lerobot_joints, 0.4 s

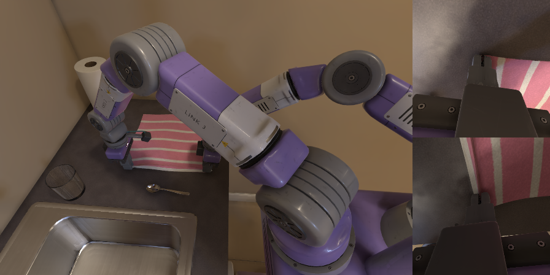R joints -48 86 18 68 -39 43 -9, 285 340 15, -1 14 -99, 100 3 0, 2. L joints 49 45 -19 83 6 36 27, 276 612 14, 0 0 -100, 100 3 0, 2. Torso joints 367. Camera -148 309 638, 67 5 -74, 8 -100 0
{"right_j1.pos": -47.9, "right_j2.pos": 86.5, "right_j3.pos": 18.0, "right_j4.pos": 67.9, "right_j5.pos": -38.5, "right_j6.pos": 42.8, "right_j7.pos": -8.7, "right_grip.pos": 2, "left_j1.pos": 49.1, "left_j2.pos": 44.6, "left_j3.pos": -18.7, "left_j4.pos": 83.1, "left_j5.pos": 5.6, "left_j6.pos": 36.0, "left_j7.pos": 27.3, "left_grip.pos": 2, "t1.pos": 366.8}

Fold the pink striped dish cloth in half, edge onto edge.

{"right_j1.pos": -49.9, "right_j2.pos": 79.8, "right_j3.pos": 18.7, "right_j4.pos": 74.3, "right_j5.pos": -37.4, "right_j6.pos": 43.7, "right_j7.pos": -5.6, "right_grip.pos": 3, "left_j1.pos": 48.8, "left_j2.pos": 37.1, "left_j3.pos": -19.9, "left_j4.pos": 88.7, "left_j5.pos": 4.5, "left_j6.pos": 37.7, "left_j7.pos": 25.7, "left_grip.pos": 4, "t1.pos": 366.8}
